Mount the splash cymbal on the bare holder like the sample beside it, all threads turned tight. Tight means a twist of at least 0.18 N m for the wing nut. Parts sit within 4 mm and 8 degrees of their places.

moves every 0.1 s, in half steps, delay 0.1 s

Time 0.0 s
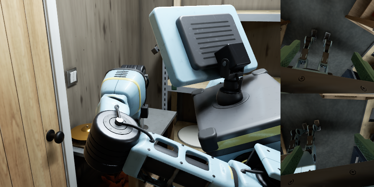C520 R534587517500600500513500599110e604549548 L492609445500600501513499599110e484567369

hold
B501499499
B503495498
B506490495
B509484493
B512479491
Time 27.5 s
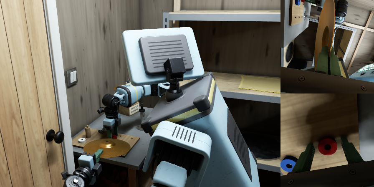C520 R461680573500600500539500592056e522621620 L457645486531493595498400494001e487674378

R500500500500500500460
R500500500500500500460
R500500500500500500460
R500500500500500500460
hold
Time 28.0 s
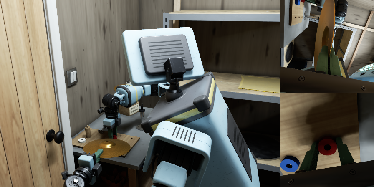C520 R461680573500600500539500592037e522621620 L457645486531493595498400494001e487674378

hold
R500490500
R500474500
R503450503
R510430507
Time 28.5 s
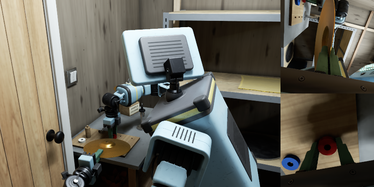C520 R461678573500600500539500592036e522620620 L457645486531493595498400494001e487674378

R523418517500502500500
R536416532501508498500
R548422544501512498500
R556428550498512499500
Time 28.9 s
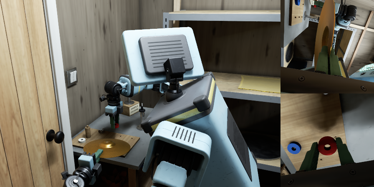C520 R465661577499600500541500591036e527614623 L457645486531493595498400494001e487674378

R559432554498512499500e571474524 Le500502500
R561434554500512500500
R561434554501512498500
R560438556501512498500
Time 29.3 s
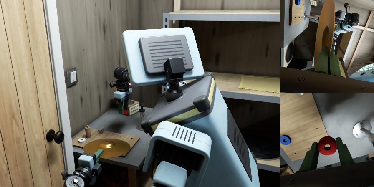C520 R477646589499600500549500587036e542608628 L457645486531493595498400494001e487674378

R563450560498512499500
R569466565498512499500
R570488563500512500500
R560510556501510498500
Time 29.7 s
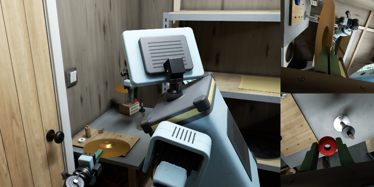C520 R491635602500600500557501582036e557608631 L457645486531493595498400494001e487674378

R543524542501508498500
R521530521
R506524505
hold
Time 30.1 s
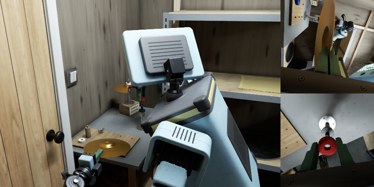C520 R501639611500600500562500579036e569612631 L457645486531493595498400494001e487674378

R500502500
hold
hold
R497508501
R497516501
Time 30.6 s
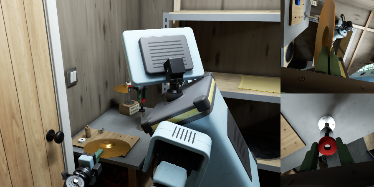C520 R501640611500600500561500579036e570613631 L457645486531493595498400494001e487674378

R497522501
R500524500
R500522500
R500518500
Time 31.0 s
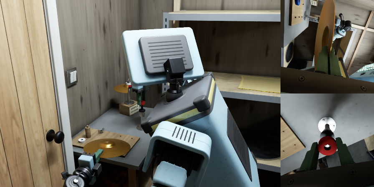C520 R500645611500600500562500579036e571614631 L457645486531493595498400494001e487674378

R500514500
R500510500
R500510500
R500512500
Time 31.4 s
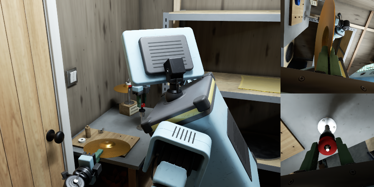C520 R500648611500600500561500579036e572615631 L457645486531493595498400494001e487674378

R500516500
R500520500
R500522500
R500518500
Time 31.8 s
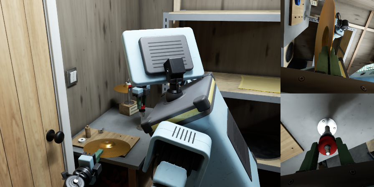C520 R500651611500600500561500579036e572615631 L457645486531493595498400494001e487674378

R500510500
hold
hold
R500502500500500500520
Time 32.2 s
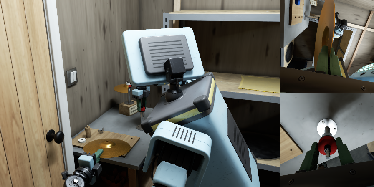C520 R500653611500600500562500579036e573616631 L457645486531493595498400494001e487674378

hold
hold
hold
R500490500
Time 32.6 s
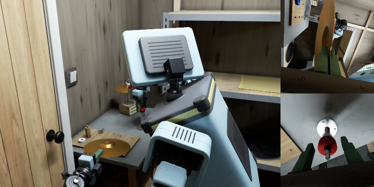C520 R500654611500600500562500579056e573616631 L457645486531493595498400494001e487674378

R500474500
R498450499
R497428497e480476500 Le503502499
R477428487500504500500
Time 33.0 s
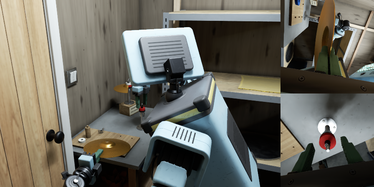C520 R500646611500600500562500579056e571615631 L457645486531493595498400494001e487674378

R447446471500510500500
R421476457500516500500
R410496452500518500500
R408510451500520500500
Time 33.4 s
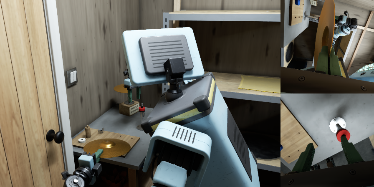C520 R488637604500600500568500573056e558609631 L457645486531493595498400494001e487674378

R410516452502520501500
R410518452502518501500e411488472
R410520452499518502500e416488468
R408520451499520502500e416488462
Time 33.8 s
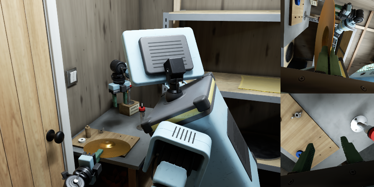C520 R468640593501600500578499563056e537606626 L457645486531493595498400494001e487674378

R410520452501520503500e414496456
R410520452501518503500e415498450
R410520452499518502500
R410520452500518500500
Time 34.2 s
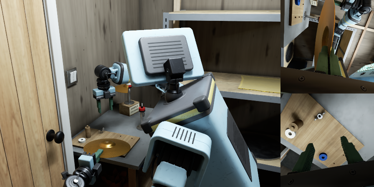C520 R449645583500600500586500551056e519605617 L457645486531493595498400494001e487674378

R410522452501518503500
R413532455501520503500
R420544459501520503500
R431556464501518503500
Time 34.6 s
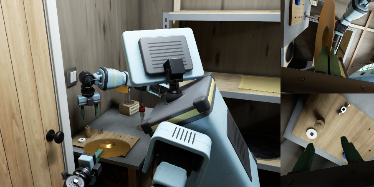C520 R430651573500600500593500538056e502606602 L457645486531493595498400494001e487674378

R445562472499518502500
R460556482499514502500
R476542491500510500500
R488524497
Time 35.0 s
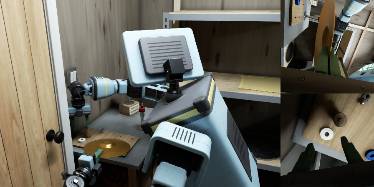C520 R419663567500600500596500527056e493612591 L457645486531493595498400494001e487674378

R496510498
R500502500501500503500
hold
hold
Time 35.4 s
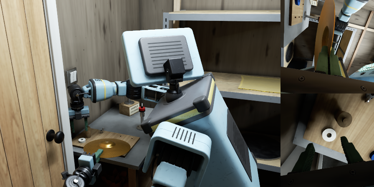C520 R418665567500600500597500525056e492613589 L457645486531493595498400494001e487674378

R503512499
R505526498
R504538500
R503540499
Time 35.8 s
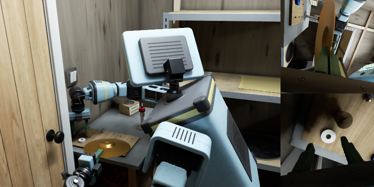C520 R419669566500600500597500525056e492614590 L457645486531493595498400494001e487674378

R503542499
R502540501
R502532501
R500524500
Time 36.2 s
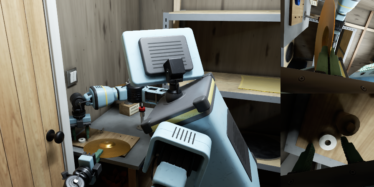C520 R419678566500600500597500525056e492619591 L457645486531493595498400494001e487674378

R498512499
hold
hold
hold
R502500501500500500460
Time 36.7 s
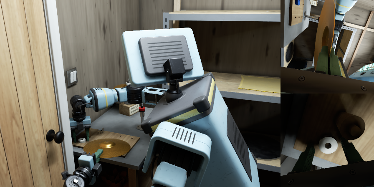C520 R419680566500600500597500525056e492621591 L457645486531493595498400494001e487674378

R502500501500500500460
R500500500500500500460
R500500500500500500462
hold
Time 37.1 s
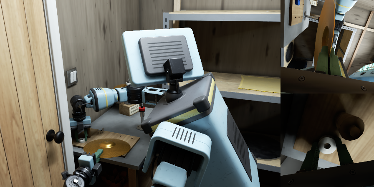C520 R419680566500600500597500525034e493621591 L457645486531493595498400494001e487674378

R500500500
R500490500
R501472498
R501446498
R500422500
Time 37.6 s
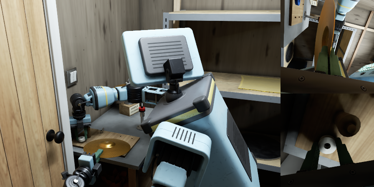C520 R419676566500600500597500525034e493619591 L457645486531493595498400494001e487674378

R505406503 L503498508
R513398506 L509494524
R530406516499496497500 L517490545
R551420532499486497500e536456545 L525486566
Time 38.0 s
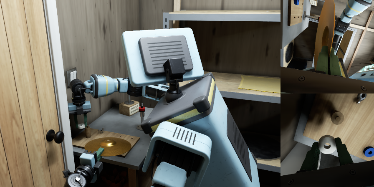C520 R421656567499600500597500526034e494610591 L458644490531493595498400494001e486675379

R569438545498480499500 L530484584
R580452552500480500500 L534480597
R586466553499478497500 L536482603
R588464554499478497500 L536478603e443502575
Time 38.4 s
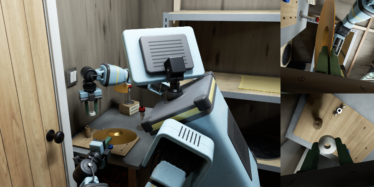C520 R436643577499600500592500539034e504603604 L465641508531493595498400494001e478676390

R589466554501478498500e576488559 L536478603
R587466555501480498500e584474552 L537480601
R587464555498480499500e584480547 L538478603
R588466554498478499500e584494543 L538480603
